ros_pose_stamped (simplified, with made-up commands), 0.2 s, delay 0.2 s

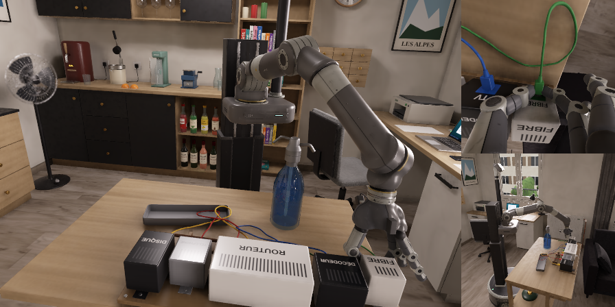R 804 110 852, 15 -1 -99, 21 98 2, 9, tips 0 -17 174, 30 95 176, 0 15 177, -30 104 173. Base. Camera 1278 -368 1354, -91 21 -36, 21 98 4
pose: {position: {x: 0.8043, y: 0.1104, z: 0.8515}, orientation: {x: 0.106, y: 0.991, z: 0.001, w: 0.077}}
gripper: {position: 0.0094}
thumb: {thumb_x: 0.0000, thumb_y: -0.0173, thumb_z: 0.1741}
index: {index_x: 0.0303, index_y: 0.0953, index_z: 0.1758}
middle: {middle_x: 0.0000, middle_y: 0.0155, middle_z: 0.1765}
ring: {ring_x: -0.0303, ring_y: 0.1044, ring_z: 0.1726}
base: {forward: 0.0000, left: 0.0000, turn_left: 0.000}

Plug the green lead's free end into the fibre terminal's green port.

pose: {position: {x: 0.8006, y: 0.1129, z: 0.8522}, orientation: {x: 0.103, y: 0.992, z: 0.000, w: 0.077}}
gripper: {position: 0.0162}
thumb: {thumb_x: 0.0000, thumb_y: -0.0216, thumb_z: 0.1745}
index: {index_x: 0.0303, index_y: 0.0957, index_z: 0.1756}
middle: {middle_x: 0.0000, middle_y: 0.0190, middle_z: 0.1770}
ring: {ring_x: -0.0303, ring_y: 0.1020, ring_z: 0.1745}
base: {forward: 0.0004, left: 0.0000, turn_left: 0.000}
